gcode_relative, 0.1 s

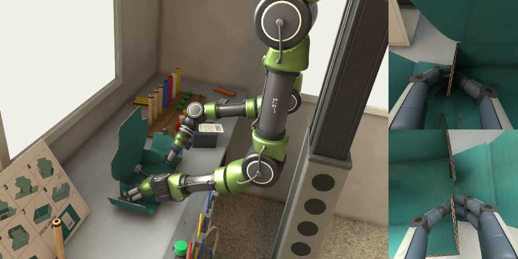R 429 -128 43, 37 0 -93, 0 -100 0, 0, tips 0 -6 144, 12 8 145, -12 8 147. L 500 100 33, 76 -8 -64, -11 -99 0, 0, tips 0 5 143, 12 -8 146, -12 -9 147. Base. Camera 69 1042 920, 19 -84 -51, -96 -27 9

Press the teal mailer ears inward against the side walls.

T2 G91 G1 X-0.6 Y-0.9 Z0.2 A-0.1 B-1.0 C0.2 S0.0
